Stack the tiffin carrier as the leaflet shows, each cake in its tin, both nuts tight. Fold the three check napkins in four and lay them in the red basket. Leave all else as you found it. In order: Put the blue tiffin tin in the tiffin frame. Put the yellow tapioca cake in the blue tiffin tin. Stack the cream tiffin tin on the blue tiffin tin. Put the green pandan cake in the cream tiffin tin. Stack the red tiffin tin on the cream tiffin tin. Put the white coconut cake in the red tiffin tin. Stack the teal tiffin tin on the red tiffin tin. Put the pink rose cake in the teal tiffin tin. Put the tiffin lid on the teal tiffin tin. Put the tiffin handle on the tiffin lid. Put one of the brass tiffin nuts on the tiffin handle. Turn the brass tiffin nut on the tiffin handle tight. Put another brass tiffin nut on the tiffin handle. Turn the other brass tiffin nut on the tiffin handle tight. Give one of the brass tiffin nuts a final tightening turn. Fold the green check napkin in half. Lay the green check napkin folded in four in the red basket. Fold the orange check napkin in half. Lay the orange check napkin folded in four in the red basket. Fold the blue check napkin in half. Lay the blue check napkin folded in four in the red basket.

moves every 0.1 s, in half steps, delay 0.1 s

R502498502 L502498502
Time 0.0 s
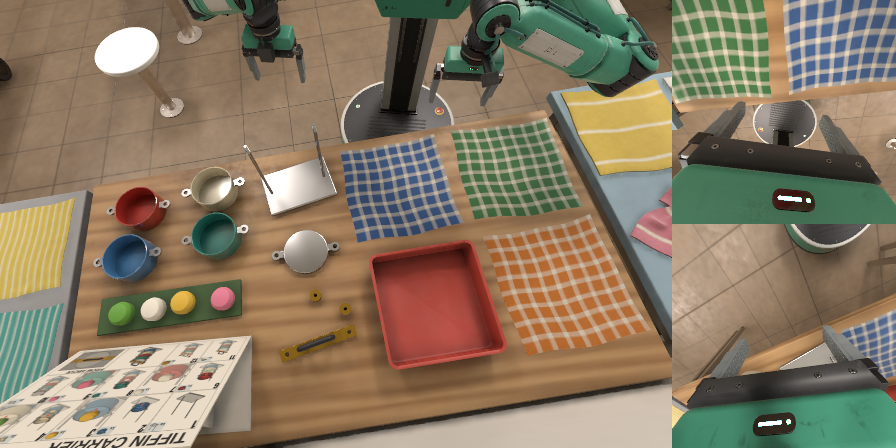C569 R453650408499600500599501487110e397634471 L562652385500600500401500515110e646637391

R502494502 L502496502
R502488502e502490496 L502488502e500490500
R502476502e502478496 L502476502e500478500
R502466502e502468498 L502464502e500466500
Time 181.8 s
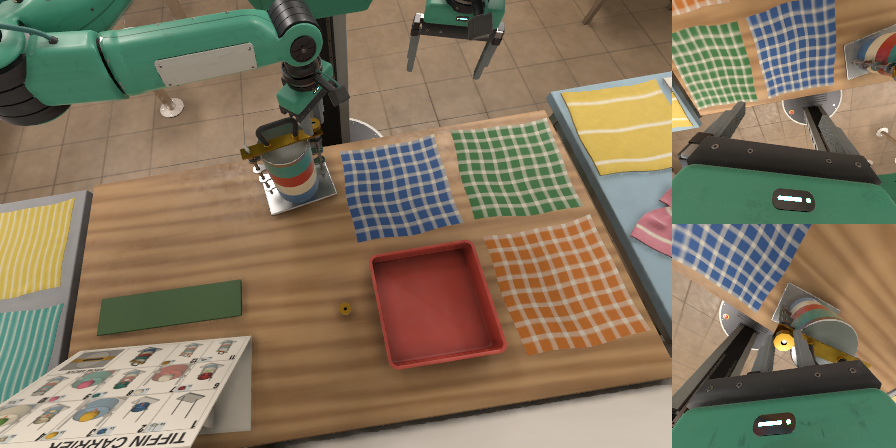C569 R478636357500600500443500418028e391568329 L541612366500600500403500523110e628575395

hold
R500500504500500500515
R500500504500500500508
hold
R498498500
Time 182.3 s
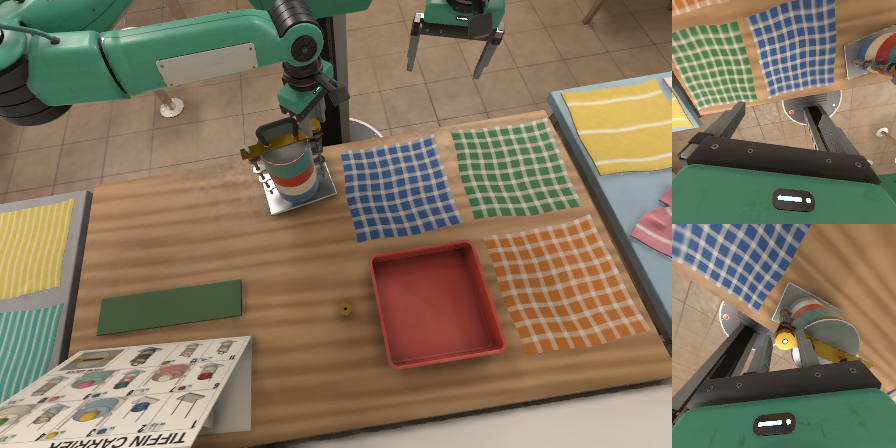C569 R478636358500600500443500418036e391568329 L541612367500600500403500523110e628575395

hold
hold
hold
R498498502500484500500
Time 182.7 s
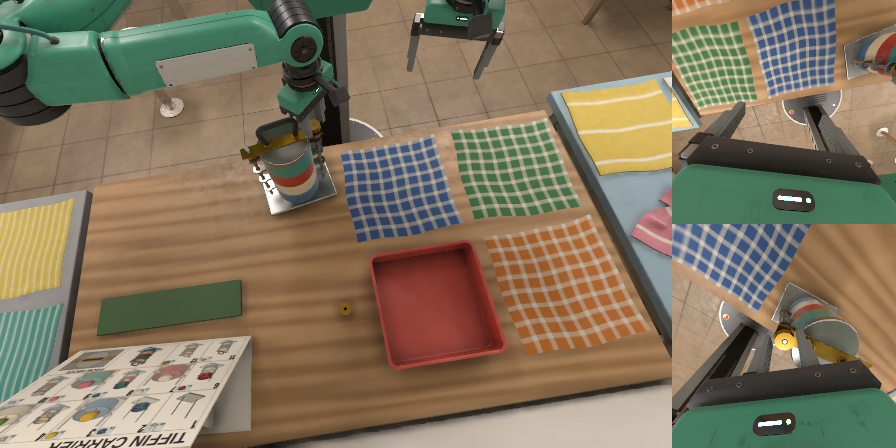C569 R478636357500600500443500418036e391568329 L541612366500600500403500523110e628575395

R498498502500464500500
R498498502500434500500
R498500502500410498500
R498500502500396498500e500494502
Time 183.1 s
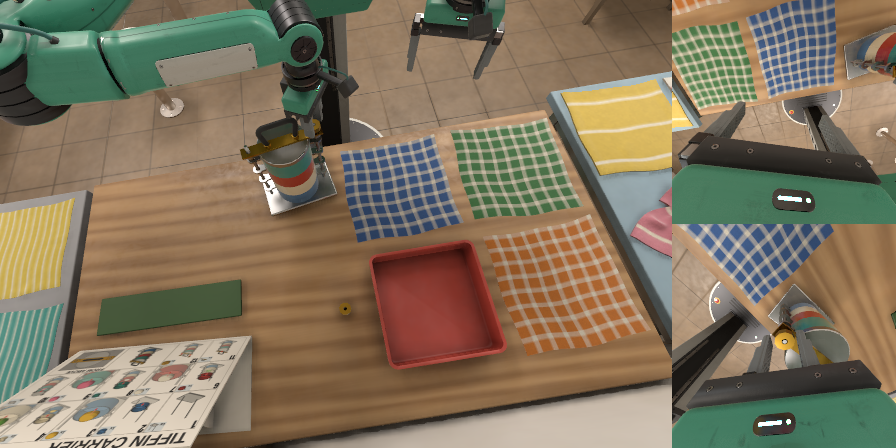C569 R478636357500600500482500402036e391568329 L541612367500600500403500523110e628575395

R498498502500392500500
R500498502500392500500
R500498502500394500500
R498498502500394498500e500494502
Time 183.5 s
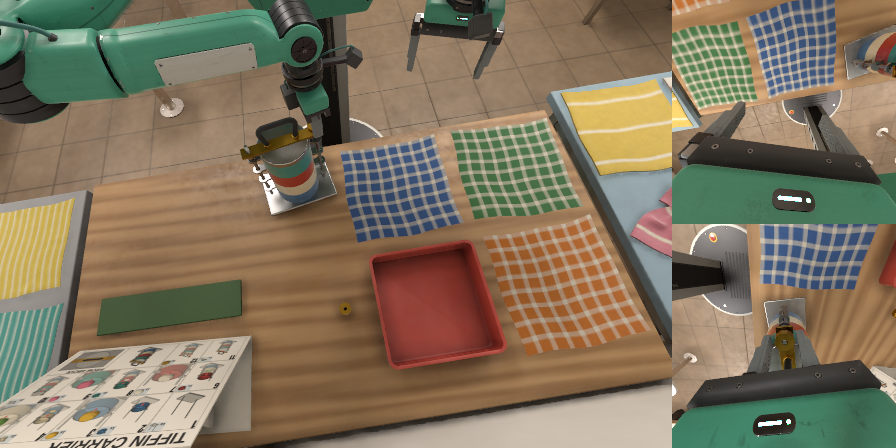C569 R478636357500600500555500417036e391567329 L541612367500600500403500523110e628575395

R498498502500396498500
R496498502500414500500
R498498502500434500500
R498500502500462500500
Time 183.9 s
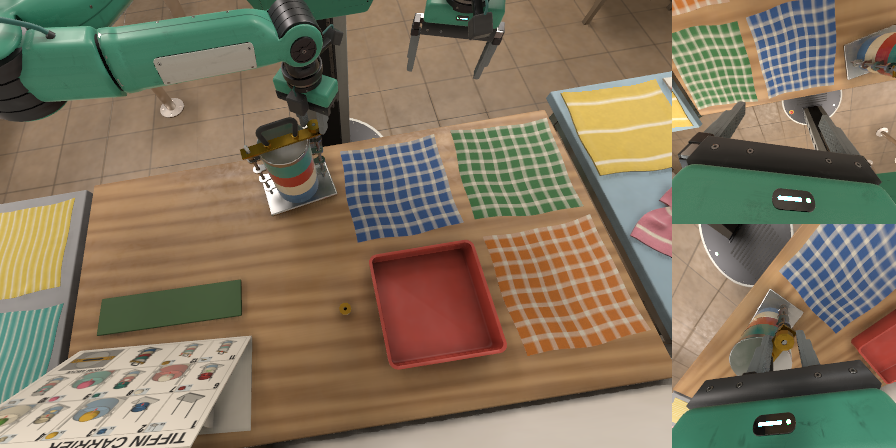C569 R478636358500600500594500465036e391566329 L541612367500600500403500523110e628576395

hold
hold
hold
R498498502498500500497
hold
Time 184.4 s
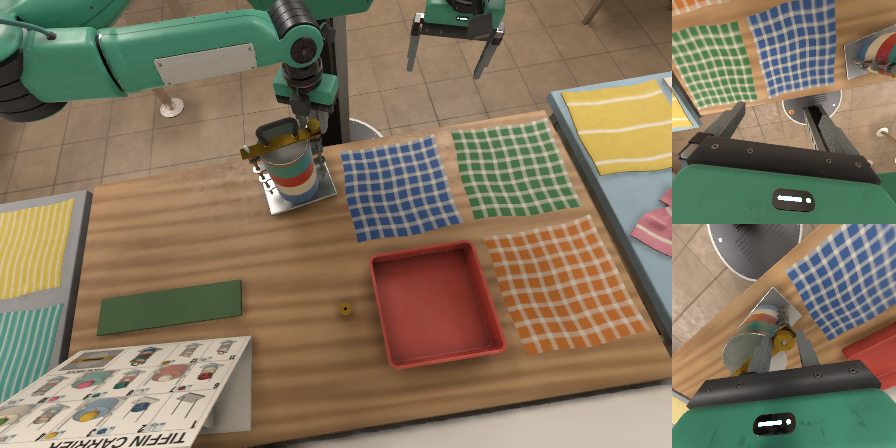C569 R478636358500600500596500471036e391566329 L541612367500600500403500523110e628576395

R498498502500500500497
hold
R498498502500502498497
hold
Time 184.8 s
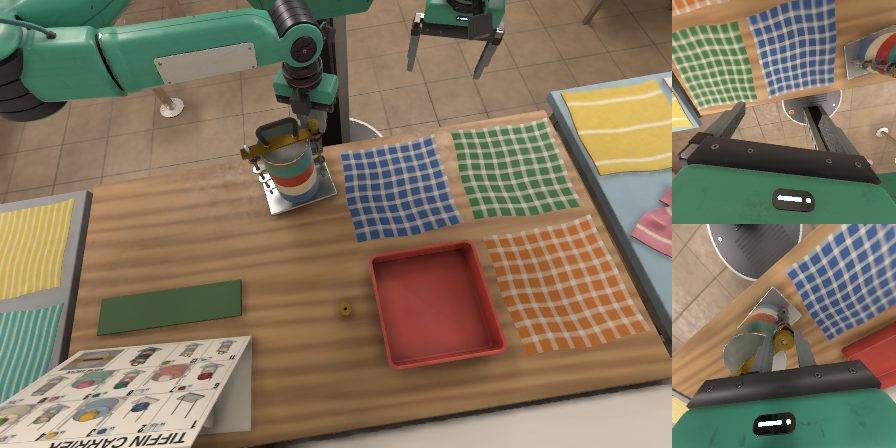C569 R478636357500600500596500471028e391566329 L541612367500600500403500523110e628576395

R498498502500500500497
hold
hold
hold
R498500502500500500497
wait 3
R498500502500506500500
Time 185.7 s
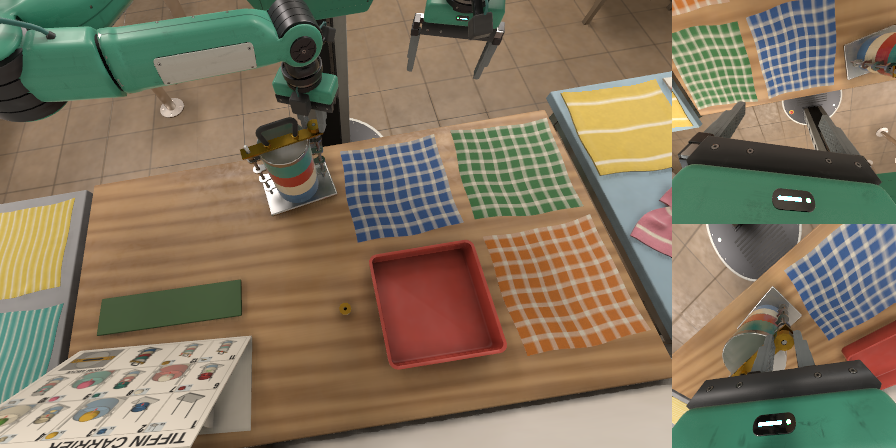C569 R478636357500600500596500471028e391566329 L541612367500600500403500523110e628576395

R498498502500520500500
R498498502500530500500
R498498502500532500500
R498498502500532500500
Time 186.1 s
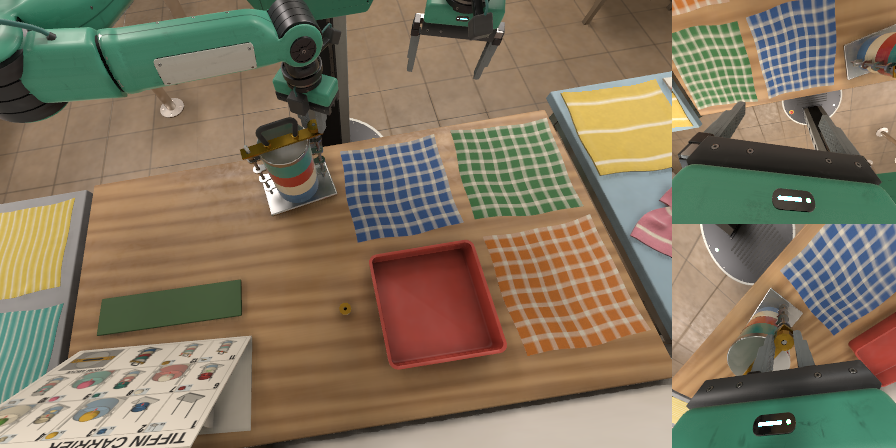C569 R478636357500600500588500452028e391567329 L541612367500600500403500523110e628576395

R498498502500532500500
R498498502500532500500
R498498502500532500500
R498498502500532500500
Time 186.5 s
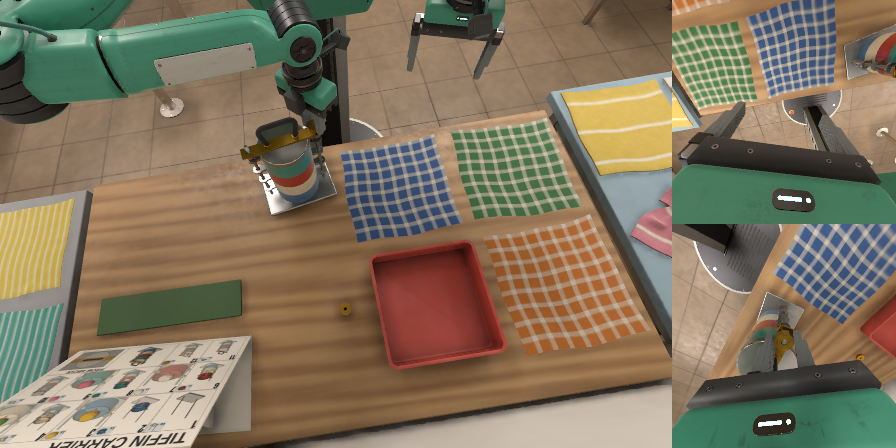C569 R478636357500600500576500435028e391567329 L541612367500600500403500523110e628576395

R498498502500532500500
R498498502500532500500
R498498502500532500500
R498498502500532500500
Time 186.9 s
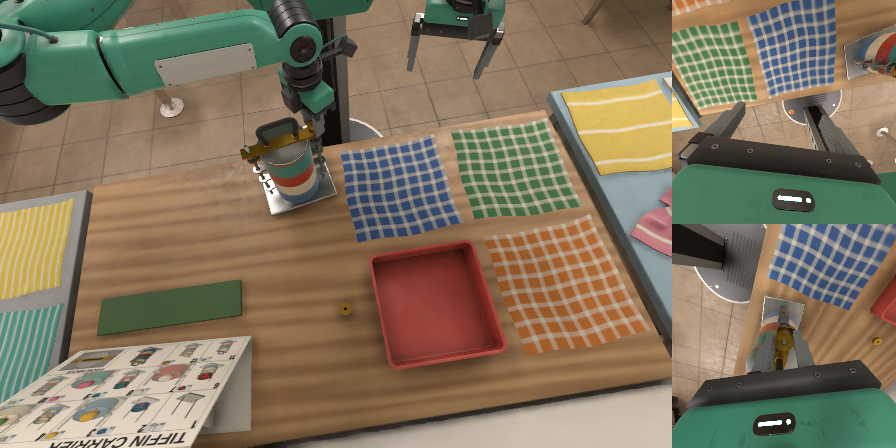C569 R478636357500600500560499420028e391568329 L541612367500600500403500523110e628576395

R498498502500532500500
R498498502500532500500
R498498502502532500500
R498498502502532500500
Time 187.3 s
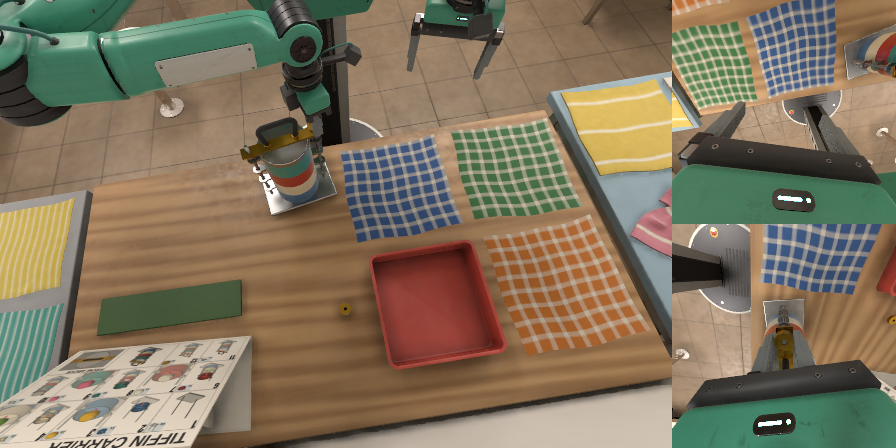C569 R478636357501600500539500408028e391569329 L541612367500600500403500523110e628576395

R498498502500532500500
R498498502500526500500
hold
hold
